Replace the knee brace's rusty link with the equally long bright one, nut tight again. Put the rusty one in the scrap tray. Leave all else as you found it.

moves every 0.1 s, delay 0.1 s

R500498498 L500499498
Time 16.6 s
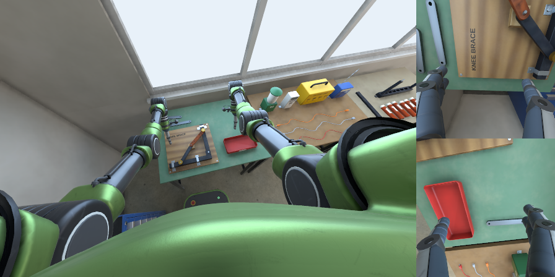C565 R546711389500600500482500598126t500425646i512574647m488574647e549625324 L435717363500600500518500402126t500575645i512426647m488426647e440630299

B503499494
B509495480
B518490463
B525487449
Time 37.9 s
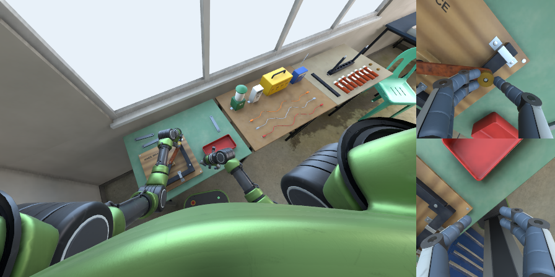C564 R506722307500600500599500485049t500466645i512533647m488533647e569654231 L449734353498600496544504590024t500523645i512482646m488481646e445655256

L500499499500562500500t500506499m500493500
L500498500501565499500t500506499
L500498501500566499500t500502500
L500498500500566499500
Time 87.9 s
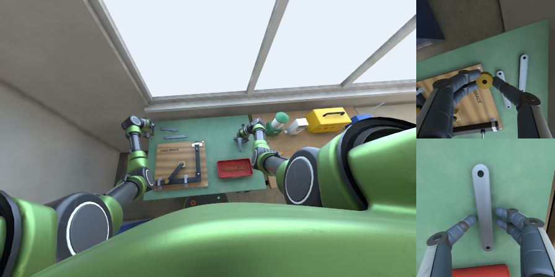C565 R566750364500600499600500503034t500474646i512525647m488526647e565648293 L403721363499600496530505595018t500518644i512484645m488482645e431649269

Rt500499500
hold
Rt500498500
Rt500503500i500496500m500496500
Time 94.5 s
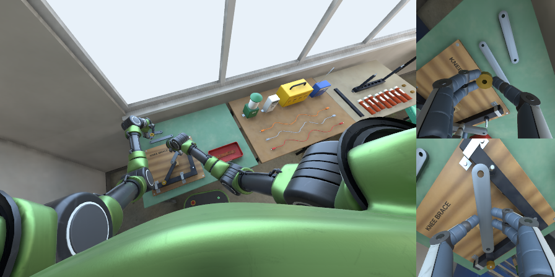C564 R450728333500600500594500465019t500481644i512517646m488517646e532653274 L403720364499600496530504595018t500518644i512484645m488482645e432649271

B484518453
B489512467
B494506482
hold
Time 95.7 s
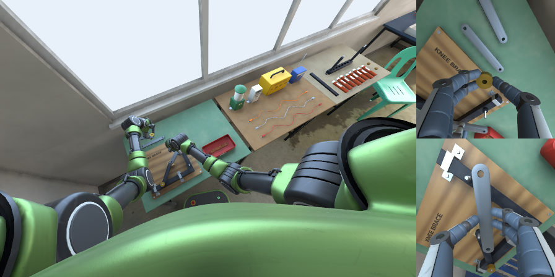C564 R447729334500600500594500465019t500481644i512517646m488517646e529652275 L403721363499600496530504595018t500518644i512484645m488482645e432649270

R487505502
R488503502500499501500
R492502500
Rt500517494i500484494m500483493
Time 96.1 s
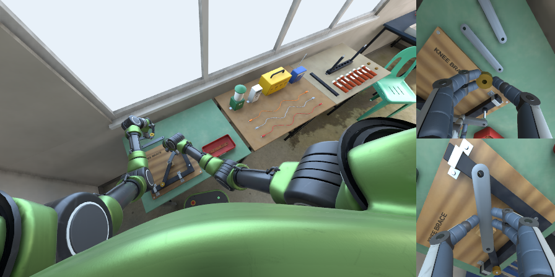C565 R443731334500600500594500466019t500481644i512517646m488517646e525649277 L404721363499600496530505595018t500518644i512484645m488482645e432649269

hold
hold
hold
hold
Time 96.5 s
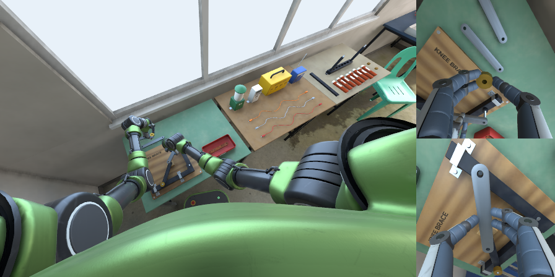C564 R442731334500600500594500466019t500480645i512517646m488516646e525649277 L403721363499600496530505595018t500518644i512484645m488482645e432649269

R501498500
R502498500
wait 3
R501499500
R502501500500500499500
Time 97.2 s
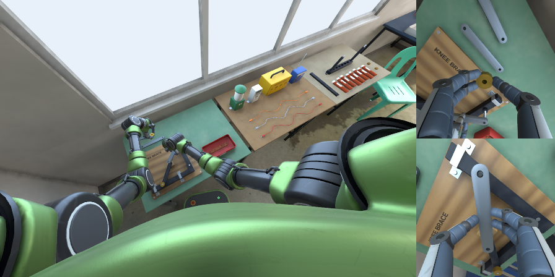C564 R443731334500600500594500466019t500480645i512516646m488516646e525649277 L403721363499600496530504595018t500518644i512484645m488482645e432649269

R501502500
R501503500
R501503500
R502505499
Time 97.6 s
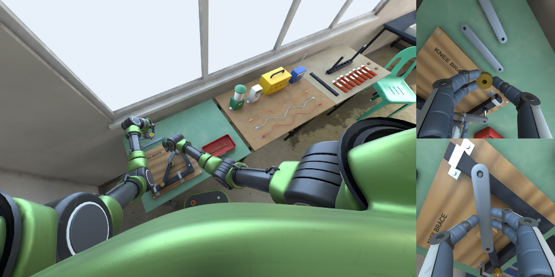C564 R443733335501600500594499466019t500480645i512516646m488516646e524649278 L403721363499600496530505595018t500518644i512484645m488482645e432649269

R502505499
R501505499
R501505499
R501506499
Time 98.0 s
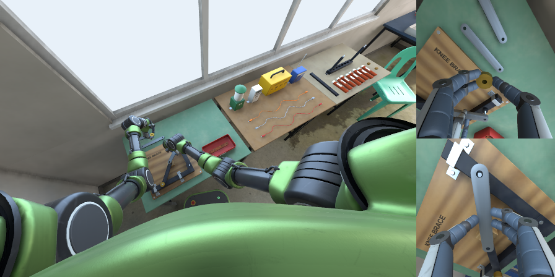C564 R443735335501600500594499466019t500480645i512516646m488516646e523648279 L403721363499600496530504595018t500518644i512484645m488482645e432649269

R501506499
R501505499
R501504499
R501504499
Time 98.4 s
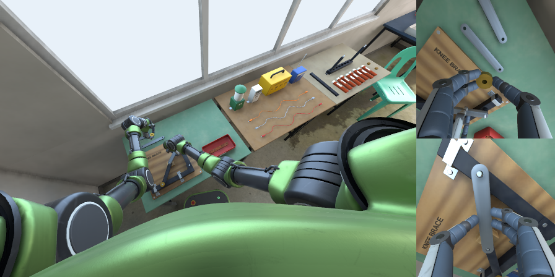C564 R443738335501600500594499466019t500480645i512516646m488516646e522648280 L404721363499600496530505595018t500518644i512484645m488482645e432649269

hold
hold
hold
R502500499t500514495i500489496m500488496
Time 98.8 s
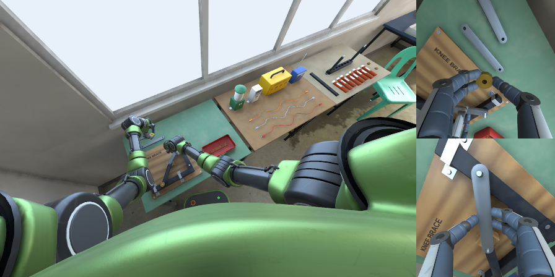C564 R443739335501600500594499466019t500480645i512516646m488516646e521647280 L403721363499600496530504595018t500518644i512484645m488482645e432649269

Rt500505499i500496499m500496499
Rt500499500i500501500m500501500
Rt500498500i500502500m500502500
Rt500497500i500503500m500503500
